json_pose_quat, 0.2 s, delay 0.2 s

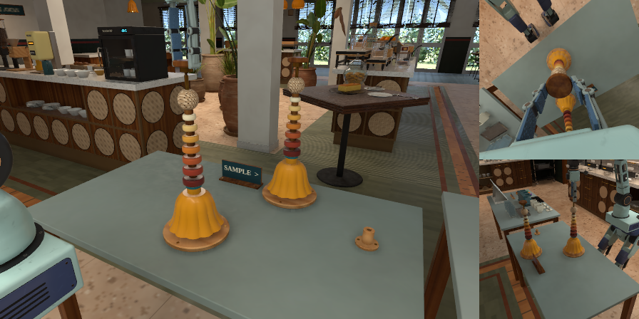R 483 -30 478, 0 0 -100, 35 94 0, 58. Base. Camera -106 -493 524, 81 44 -38, 48 -88 0
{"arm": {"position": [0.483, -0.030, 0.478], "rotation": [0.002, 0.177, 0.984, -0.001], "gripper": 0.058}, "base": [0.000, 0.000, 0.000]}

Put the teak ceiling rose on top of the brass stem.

{"arm": {"position": [0.482, -0.030, 0.472], "gripper": 0.049}}
